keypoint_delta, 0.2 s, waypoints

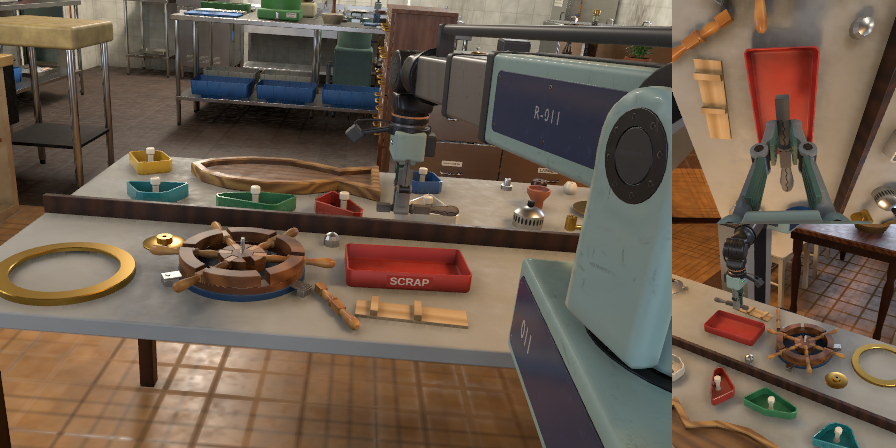R 138 360 1065, 0 100 0, -2 0 100, 13. Base. Camera 500, 2 36 93, 100 -7 0

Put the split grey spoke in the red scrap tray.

R490550500500500513500500487 B499500500
